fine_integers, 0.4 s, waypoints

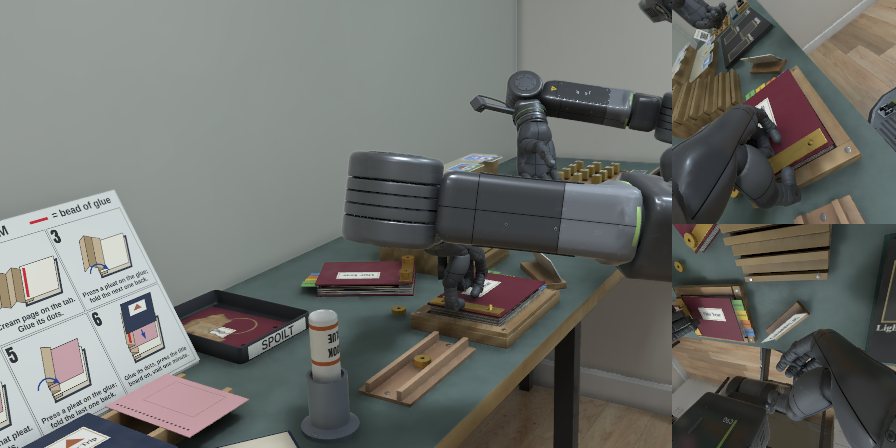R 417 -278 181, -69 71 -12, 17 0 -99, 26, tips 16 26 125, 21 67 126, 4 67 125, -12 68 121, -27 69 110. L 418 51 42, -4 1 -100, -1 100 1, 21, tips 17 -22 106, 17 -72 108, 6 -44 74, -10 -40 65, -22 -39 58. Base. Camera -93 1082 495, 57 -78 -26, -82 -57 -6
41726,-27850,18119,-15489,-7399,4827,2614,1556,2603,12456,2098,6733,12563,390,6702,12513,-1233,6772,12139,-2727,6936,10951,41833,5106,4206,86,-31024,-82,2068,1652,-2202,10595,1668,-7182,10772,627,-4357,7365,-987,-4038,6515,-2173,-3946,5845,0,0,0

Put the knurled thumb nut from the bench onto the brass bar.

41706,-27838,18136,-15488,-7399,4827,2613,1552,2607,12459,2100,6745,12525,387,6708,12510,-1232,6744,12133,-2721,6954,10953,43110,4965,7323,2866,-31074,19,2059,1645,-2197,10595,1687,-7260,10751,628,-4399,7348,-994,-4003,6547,-2148,-3944,5871,-1,0,-1
